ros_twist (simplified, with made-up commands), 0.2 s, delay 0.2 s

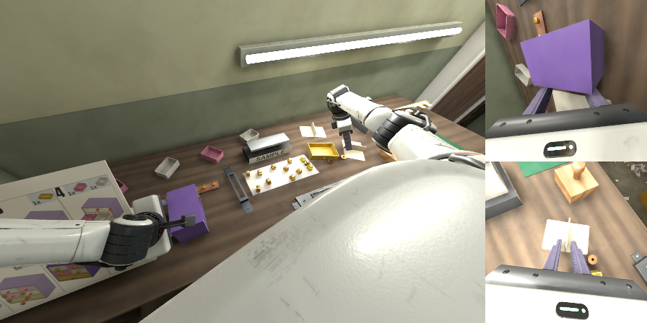R 322 -753 24, -40 -34 -85, -65 76 0, 24. L 429 42 53, 51 -10 -85, -83 18 -52, 70. Base. Camera 135 -42 552, 54 -36 -76, -55 -84 0

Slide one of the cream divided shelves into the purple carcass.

right_twist: {linear: {x: 0.000, y: 0.000, z: 0.000}, angular: {x: 0.00, y: 0.00, z: 0.00}}
right_gripper: {position: 0.000}
left_twist: {linear: {x: 0.000, y: 0.000, z: -0.003}, angular: {x: 0.00, y: 0.00, z: 0.00}}
left_gripper: {position: 0.070}
cmd_vel: {linear: {x: 0.000, y: 0.000}, angular: {z: 0.00}}
